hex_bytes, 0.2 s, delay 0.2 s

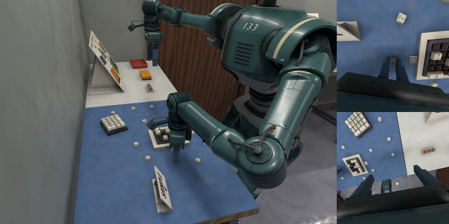R -63 294 976, 0 100 0, -24 0 97, 110. L 41 517 598, 0 100 0, 5 0 100, 17. Base. Camera 540, 1 50 87, 100 -3 0

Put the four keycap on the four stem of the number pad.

80080080080080080000087487177D7E57FCD6BE5E800800800
